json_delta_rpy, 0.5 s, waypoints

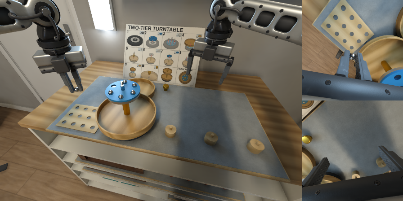R 538 -222 172, 0 0 -100, -59 -81 0, 110. L 481 224 174, 0 0 -100, 30 -95 0, 15. Base. Camera 124 -4 422, 75 -4 -66, -5 -100 0

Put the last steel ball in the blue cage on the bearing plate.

{"right": {"position": {"x": 0.0, "y": 0.0, "z": -0.1}}, "left": {"position": {"x": 7.3, "y": -109.0, "z": 24.3}, "rotation": {"roll": -0.2, "pitch": -0.2, "yaw": 0.0}, "grip": 0.10}, "base": {"forward": 0.0, "left": -0.1, "turn_left": 0.0}}
